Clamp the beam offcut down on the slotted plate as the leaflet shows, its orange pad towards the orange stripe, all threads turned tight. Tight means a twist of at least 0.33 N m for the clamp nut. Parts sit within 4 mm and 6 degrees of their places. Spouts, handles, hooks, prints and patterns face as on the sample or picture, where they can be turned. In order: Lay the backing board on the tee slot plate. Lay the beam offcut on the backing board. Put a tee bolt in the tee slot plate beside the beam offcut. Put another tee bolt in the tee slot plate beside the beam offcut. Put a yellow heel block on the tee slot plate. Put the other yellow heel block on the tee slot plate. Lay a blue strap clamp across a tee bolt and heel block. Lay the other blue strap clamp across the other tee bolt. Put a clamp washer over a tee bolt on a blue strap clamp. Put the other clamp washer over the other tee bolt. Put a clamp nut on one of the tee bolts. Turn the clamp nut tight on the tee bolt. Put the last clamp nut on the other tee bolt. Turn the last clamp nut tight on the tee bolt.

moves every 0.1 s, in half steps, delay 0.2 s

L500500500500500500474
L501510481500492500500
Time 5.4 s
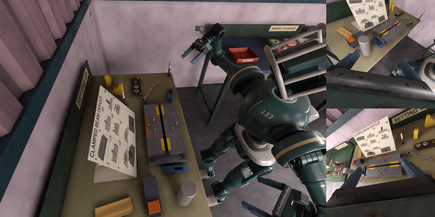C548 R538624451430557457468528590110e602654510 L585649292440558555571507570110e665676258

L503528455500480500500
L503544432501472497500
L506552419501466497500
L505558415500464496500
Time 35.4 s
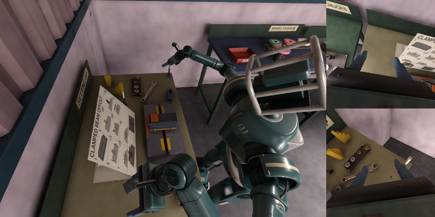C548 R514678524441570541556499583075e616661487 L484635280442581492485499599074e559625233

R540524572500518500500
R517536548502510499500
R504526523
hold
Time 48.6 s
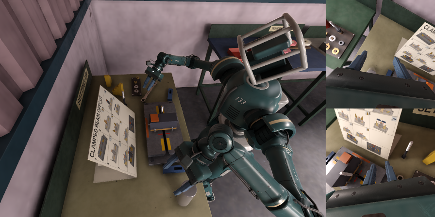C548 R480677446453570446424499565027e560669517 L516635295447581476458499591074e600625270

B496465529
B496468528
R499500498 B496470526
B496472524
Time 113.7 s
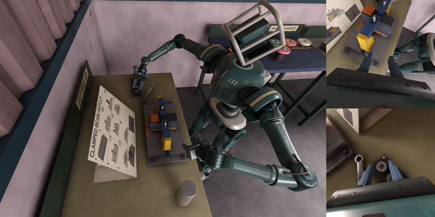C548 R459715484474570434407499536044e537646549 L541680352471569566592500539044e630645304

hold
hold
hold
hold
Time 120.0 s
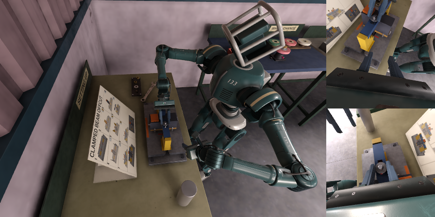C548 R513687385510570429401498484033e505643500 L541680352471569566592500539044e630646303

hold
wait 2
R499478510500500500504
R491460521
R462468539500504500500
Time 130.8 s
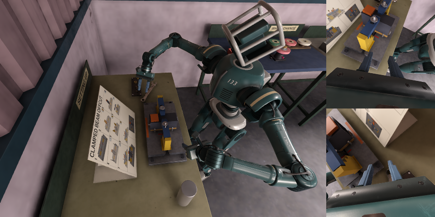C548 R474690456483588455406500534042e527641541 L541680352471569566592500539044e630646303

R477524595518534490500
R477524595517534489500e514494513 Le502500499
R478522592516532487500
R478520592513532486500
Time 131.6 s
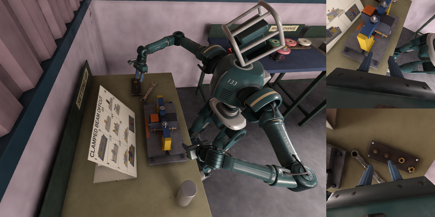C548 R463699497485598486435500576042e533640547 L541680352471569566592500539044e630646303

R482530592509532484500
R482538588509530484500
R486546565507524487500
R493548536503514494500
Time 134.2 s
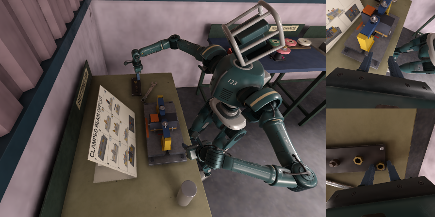C548 R457720527500600501467499595035e528645542 L541680352471569566592500539044e630646303

hold
hold
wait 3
R501476497
R504452491500498500500
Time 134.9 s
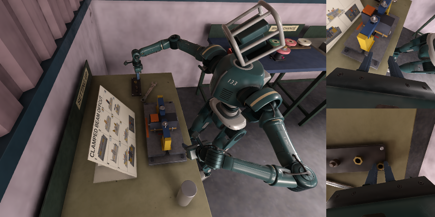C548 R457720527500600501467499595020e528645542 L541680352471569566592500539044e630646303

R517440465500496500500
R533442436500494500500
R538444420500492500500
R541450418499492498500
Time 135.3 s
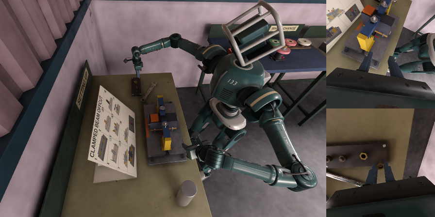C548 R459712524500600501466499594020e529642543 L541680353471569566592500539044e630646303

R542454415501492497500
R543458412501492497500
R542462411500492500500
R542466411500492500500e483486482
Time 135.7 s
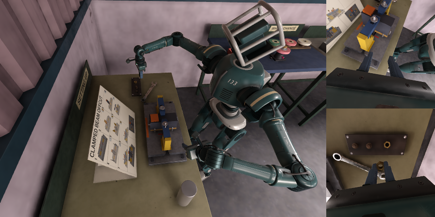C548 R467701506500600502461498592020e531640545 L541680352471569566592500539044e630646303

R545468411499492498500e478480478
R544468410499492498500e474486473
R544470410499492498500e471488468
R544472410500490500500
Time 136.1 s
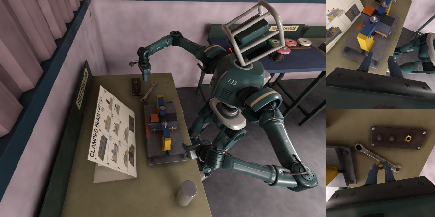C548 R476693487500600502455498590020e527637541 L541680353471569566592500539044e630646303

R544474410500490500500
R543474408499492498500
R543472408499492498500
R543472408500492500500
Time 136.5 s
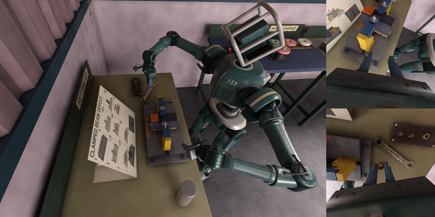C548 R484688469499600502450498587020e520635533 L541680353471569566592500539044e630646303

R543472408500492500500
R543472408500492500500
R541474409498492501500e474474423
R541476409498492501500
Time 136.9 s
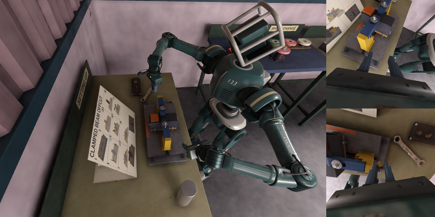C548 R495681447500600502445499583020e512631519 L541680352471569566592500539044e630646303

R540484407498492501500
R539496410497492499500
R529518433497494499500
R516534464
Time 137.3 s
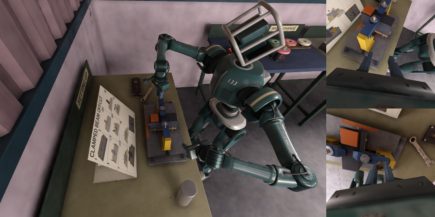C548 R504676427499600501440499580020e507627501 L541679353471569566592500539044e630646303

R505528488500498500500
R501512497
hold
hold
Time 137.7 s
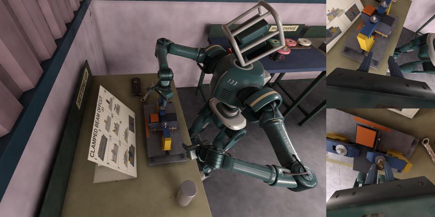C548 R508681417499600500437499578020e505629492 L541680353471569566592500539044e630646303

hold
R500504500
R500508500
R500510500499500498500
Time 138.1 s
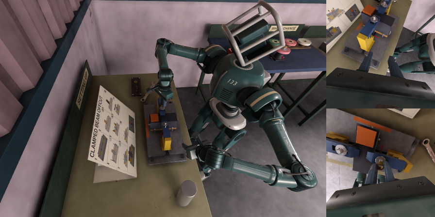C548 R508681417499600500437499578020e505629492 L541680352471569566592500539044e630646303

R500510500
R498510501
R500510500
R500508500
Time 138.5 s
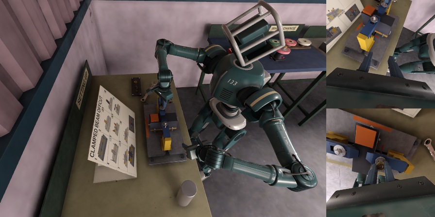C548 R508683417500600500437500578020e505630492 L541680352471569566592500539044e630646303

R500508500
R500506500
R500500500
hold
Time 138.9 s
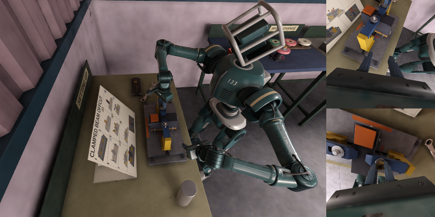C548 R508685417500600500437500578020e505631492 L541679352471569566592500539044e630646303

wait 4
R500500500500544500500
R500500500500586500500
R500500500502602499500
R500500500502604499500
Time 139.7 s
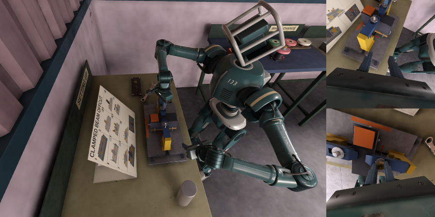C548 R508685417500600500447500585020e505630492 L541680352471569566592500539044e630646303

R500500500502604499500
R501500502502604499500
R501500502502606499500
R501500502502606499500
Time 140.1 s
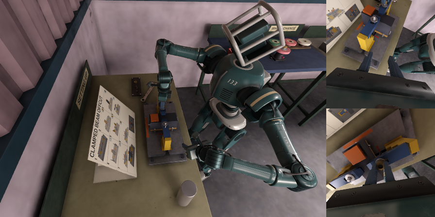C548 R508685417500600500520500598020e505629492 L541680352471569566592500539044e630646303

R500500500502604499500e502486499
R500500500502596499500
R501500502502562499500
hold
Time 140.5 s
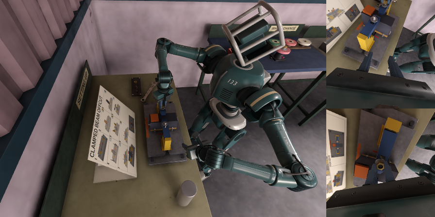C548 R508685417500600499583501556020e506628492 L541679352471569566592500539044e630645303

hold
hold
hold
R502500499501500497510
hold
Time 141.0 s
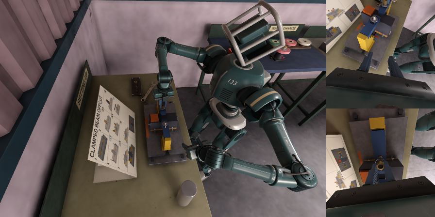C548 R508685417499600499595501531020e506627492 L541680352471569566592500539044e630645303

hold
hold
R500500500500476500500
R500500500500434500500
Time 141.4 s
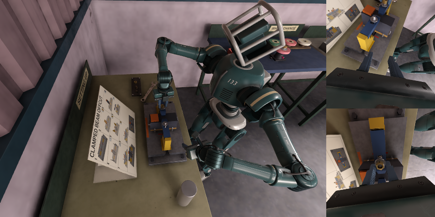C548 R508685417500600500595500531030e506627492 L541680352471569566592500539044e630645304

R500500500498404501500
R498500501498394501500
R498500501500392500500
R500500500500390500500e500502496
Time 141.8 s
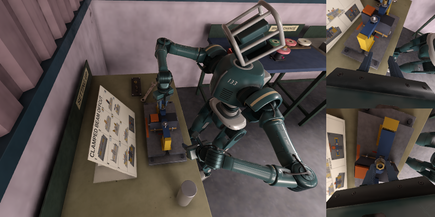C548 R508685417500600500574500567030e505628492 L541680352471569566592500539044e630645303

R500500500498390501500
R500500500498392501500
R500500500500392500500
R500500500500390500500
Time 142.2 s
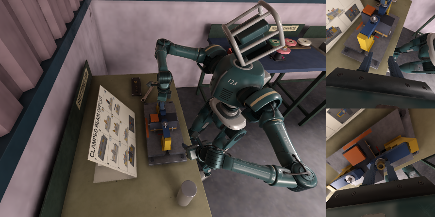C548 R508685417500600500503500600030e505629492 L541680352471569566592500539044e630646303

R500500500498390501500
R500500500498392501500e500502500
R500500500500392500500
R500500500500392500500
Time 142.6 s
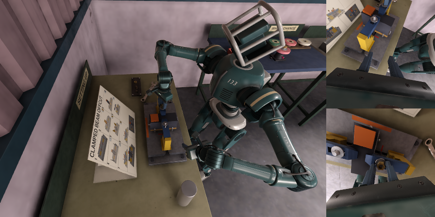C548 R508685417500600500430500571030e505632492 L541680352471569566592500539044e630646303

R500500500500392500500
R500500500498392501500
R500500500497390499500e500504500
R500500500500390500500
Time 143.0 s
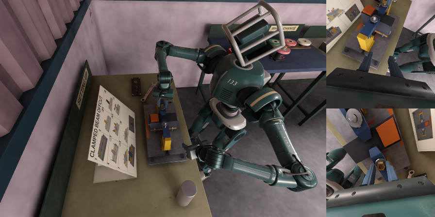C548 R508685417500600500400500499030e505633492 L541680352471569566592500539044e630646303

R500500500500392500500
R500500500500392500500
R500500500500392500500
R500500500500390500500e500500500
